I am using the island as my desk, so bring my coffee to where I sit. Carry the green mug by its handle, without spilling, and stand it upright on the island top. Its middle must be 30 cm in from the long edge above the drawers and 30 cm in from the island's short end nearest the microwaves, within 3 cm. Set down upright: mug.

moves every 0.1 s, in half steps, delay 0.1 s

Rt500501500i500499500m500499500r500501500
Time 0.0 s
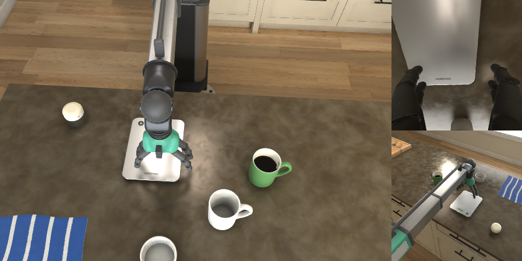C556 R481707369500600500600500494126t518426647i518574647m482574647r482426647e481646394

R511500499496500500500t500509500i500491500m500491500r500509500
R527500500491500500500t500512500i500488500m500488500r500512500
R546498501485502501500t500511500i500489500m500489500r500511500
R561496500474506502500t500507499i500490499m500490499r500510499
R572490501463512503500t500506500i500489500m500489500r500511500
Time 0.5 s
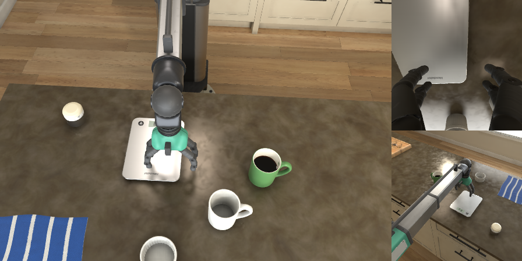C556 R490707369499599488600500492103t518440647i518559647m482559647r482441647e490646402

R577480501457516504500t500505500i500489500m500489500r500511500
R579472500454518506500t500506500i500488500m500488500r500512500
R579464500452518507500t500507500i500489500m500489500r500511500
R576456499454520508500t500508500i500489500m500489500r500511500
R574450500456522511500t500509500i500489500m500489500r500511500
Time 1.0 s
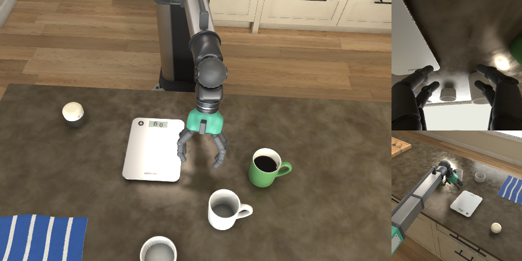C556 R511698368488585449597499475075t518450647i518542647m482542647r482458647e514646424

R578446498457526513500t500509500i500495500m500495500r500505500
R582442498460528514500t500509500i500495500m500495500r500505500
R589450497469534514500t500510500
R598462494477540512500t500504500i500491499m500491499r500509499
R605476490487546509500t500513498i500478495m500478495r500522495
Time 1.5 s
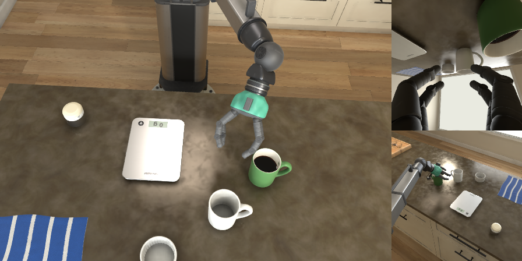C556 R534684367461563433586498448052t518464647i518533647m482533647r482467647e549646432

R607490490496550505500t500504499i500495499m500495499r500505499
R605498489499550503500t500500501i500507501m500507501r500493501
R603500490500550500500t500496501
R597500492500552500500i500508501m500508501
R592500491503552501500
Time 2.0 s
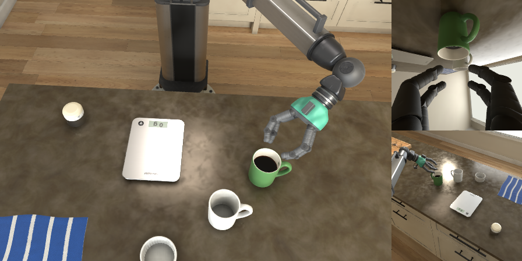C556 R562683366432560458552499415049t518467647i518532646m482532646r482468646e591646413

R585500490503548501500
R574502491502542499500r500499500
R556500496500534500500
R543500496500526500500
R534500496500520500500
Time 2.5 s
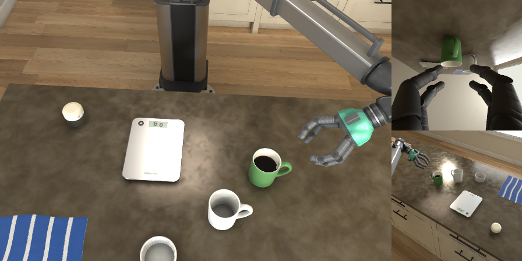C556 R580683365421560485518499402051t518467647i518533646m482533646r482467646e615646395

R525500496502516499500
R519502497502512499500
R511500499
R503500501500502500500
hold
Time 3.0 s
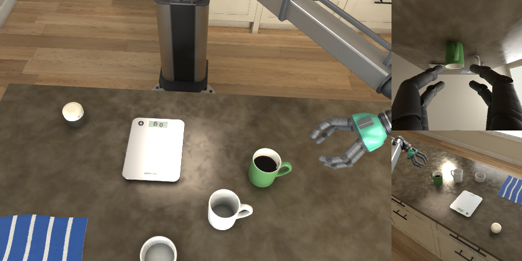C556 R585683365420560493509500400051t518467647i518533646m482533646r482467646e620646390

hold
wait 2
R499504498
R500518500e500518500
R500534500e500534500
R500548500e498542501
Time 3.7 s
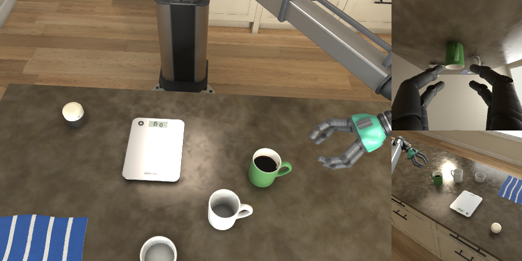C556 R585686365421560493509500400051t518467647i518533646m482533646r482467646e620650390

R500556500e496544500
R500556500e496544500
R500552500e498544501
R500550500e500544500
R500550500e500542500
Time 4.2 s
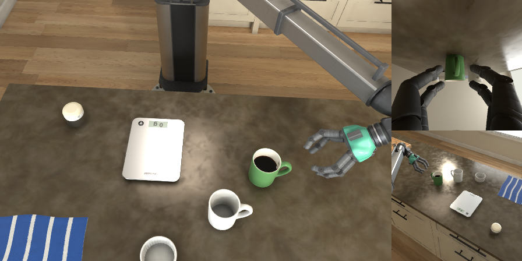C556 R585699365422562493509500400051t518467647i518533646m482533646r482467646e619662390

R500546500e500542500
R500536500e504544500
R502522499e505528502
hold
R498498501
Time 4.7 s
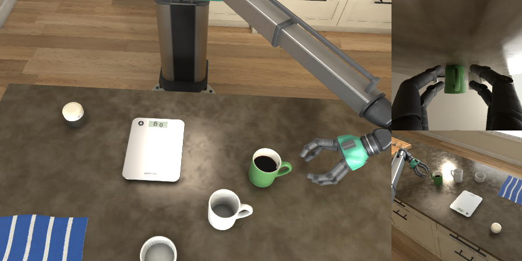C556 R585708364420560493509500400051t518467647i518533646m482533646r482467646e620671390

hold
hold
Rt500501500i500499500m500499500r500501500
R495500498t500505500i500495500m500495500r500505500
R485500497
R475500495t500505500i500495500m500495500r500505500
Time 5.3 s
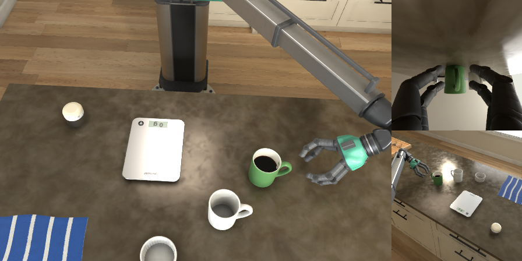C556 R584708364420560493509500400045t518470647i518531646m482531646r482469647e618671390

R469500496t500505500i500495500m500495500r500505500
R467500497t500505500i500495500m500495500r500505500
R467500497t500505500i500495500m500495500r500505500
R467500497t500505500i500495500m500495500r500505500
R467500497t500505500i500495500m500495500r500505500
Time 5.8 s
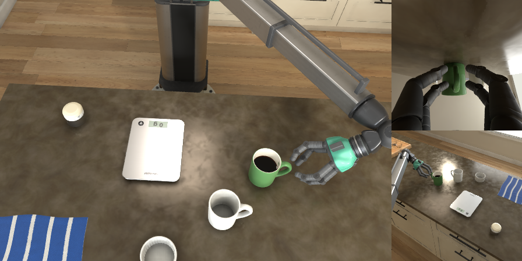C556 R575708363420560493509500400030t518477647i518524646m482524646r482476646e610671389

R472500499t500505500i500495500m500495500r500505500
R481500498t500505500i500495500m500495500r500505500
Rt500505500i500495500m500495500r500505500
R497500499t500505500i500495500m500495500r500505500
Rt500505500i500495500m500495500r500505500
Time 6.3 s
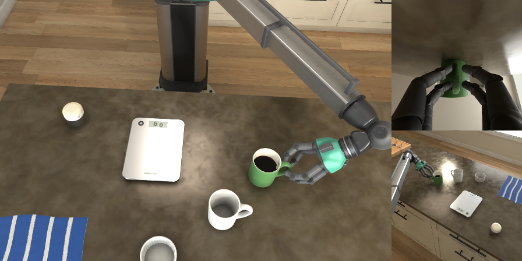C556 R570708363420560493509500400015t518485647i518516646m482516646r482484647e606671389

Rt500505500i500495500m500495500r500505500
Rt500505500i500495500m500495500r500505500
Rt500505500i500495500m500495500r500505500
Rt500505500i500495500m500495500r500505500
Ri500495500m500495500r500505500
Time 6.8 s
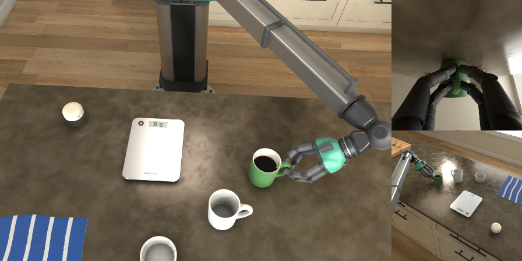C556 R570708363420560493509500400000t518493647i518509647m482509647r482491647e606671389

Rt500503498i500496498m500496498r500504498
Rt500512494i500484492m500484492r500516492
Rt500518490i500476486m500476486r500524486
Rt500521488i500472482m500472482r500527483
Rm500474484
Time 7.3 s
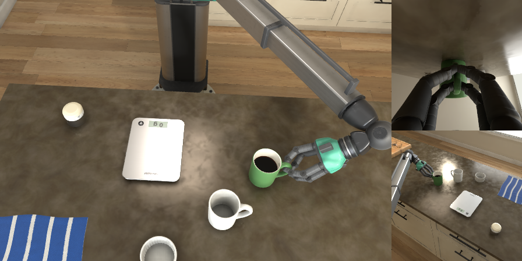C556 R570708363421561493509500400000t519496646i518506646m482504645r482497645e606671389

hold
Ri500472483
hold
hold
R499496503
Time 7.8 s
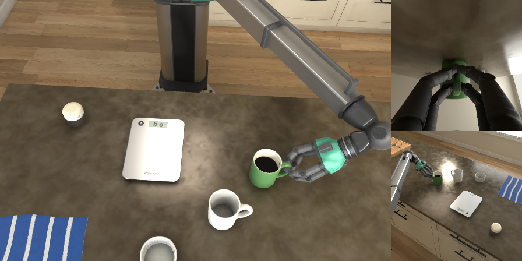C556 R570708362421561493509500400000t519496646i518506645m482503644r482497644e606671389

hold
hold
R500496500
hold
R500492500
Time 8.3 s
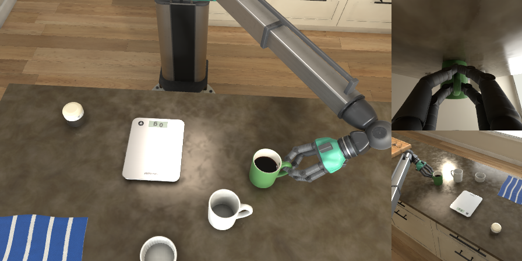C556 R570708363421561493509500400000t519496646i518506645m482503644r482497644e606671389

R500478500e504482498
R500462500e504466498
R501448502e506458499
R501442502t500522486i500468479m500473481r500528481e508456498
R501448502499502503500t500525484i500465476m500469478r500531478e506456499
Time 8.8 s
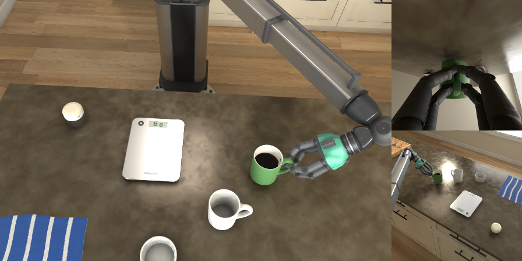C556 R570700363421560493509500400000t519496646i518506645m482502644r482497644e606662389

R500460500t500527481i500462472m500467474r500534474e504464498
R500478500501500502500t499527482e502482499
hold
hold
hold
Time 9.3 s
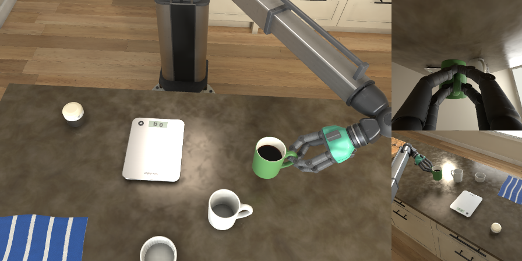C556 R570694363421560493508500400000t519497645i518506645m482502644r482497645e606657388

hold
R490496503499496503500
R478496505499494503500m500466475
R462496509501492502500r500537472
R451496510501488502500
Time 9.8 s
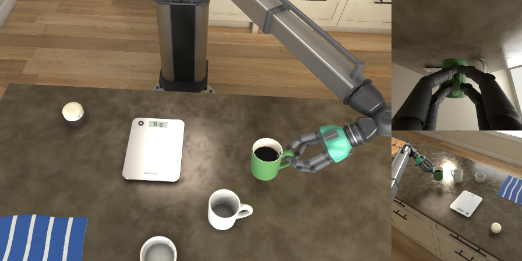C556 R566694363421560491511500401000t519497645i518506645m482503644r482495646e601657391

R437496513499484503500
R427494515499482503500
R412496516500480504500m500465473
R399496518501478502500
R396496520501478502500
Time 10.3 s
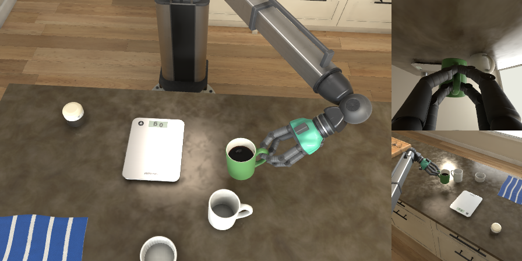C556 R546694366423560478528500404000t519497645i518506645m482503645r482494646e579657404

R396494520499478503500
R397496519499478503500m500466474
R397496519499478503500
R397494519499480503500
R397494519499482503500
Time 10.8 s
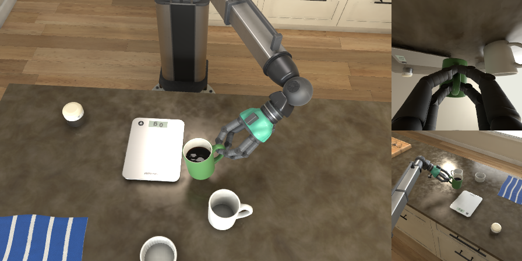C556 R517694370429560463547501412000t519497645i518506645m482503645r482494646e549657418

R397496519499482503500
R397496519501482502500
R397496519499484503500
R397494519498484501500
R397494519498486501500
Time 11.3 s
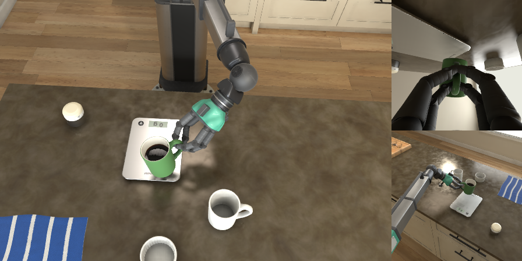C556 R488694375436560452561501421000t519497645i518506645m482503645r482494646e519657430

R396496520499486503500
R396498518499486503500
R397496519499488503500
R397496519499490503500
R397496519496490502500
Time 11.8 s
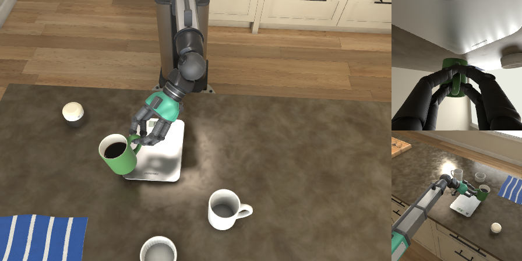C556 R459694379443561444571501429000t519497645i518506645m482503645r482494646e490657439

R396494518496492502500
R399494518499494503500
R407496516501496502500
R421496516498496501500
R435494513498498501500
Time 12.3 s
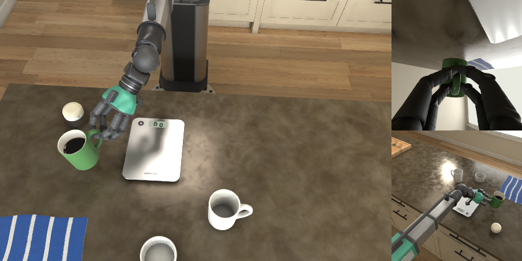C556 R432694383447560440575501434000t519497645i518506645m482503645r482494646e466657445

R446494510
R461494507
R473494505
R487494505
R496496502
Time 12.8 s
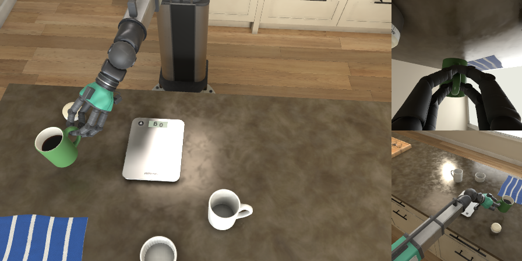C556 R420694385447560440575501434000t519497645i518506645m482503645r482494646e457657446

hold
hold
hold
R501498502
R501506502e503510501
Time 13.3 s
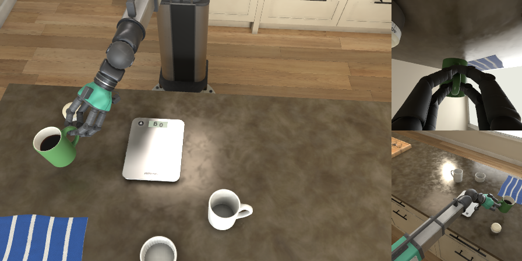C556 R420694385447560440575501434000t519497645i518506645m482503645r482494646e457657446

R501522502496500502500e503528501
R500538500e503540501
R500546500e501544497
R501548502e501544497
R501542502e503544501
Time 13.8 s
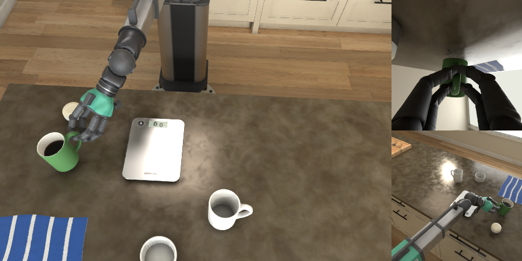C556 R420704385448561440575500434000t519497645i518506645m482503645r482494646e457667446

R501528502e504536503
R500512500
hold
hold
hold
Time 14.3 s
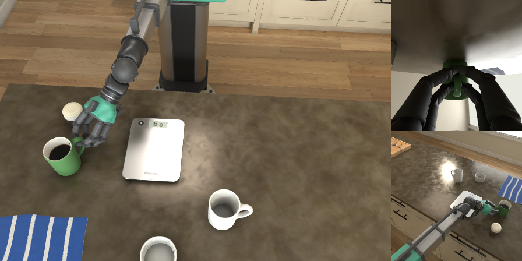C556 R420709385447560440575500434000t518497645i518506645m482503644r482494646e457672447

hold
R498502501502500499500t500513493i500480489m500482490r500521488
Rt500498501i500501501m500502502r500499500
Rt500489501i500510501m500511502r500491500
Rt500481501i500518501m500519502r500484500
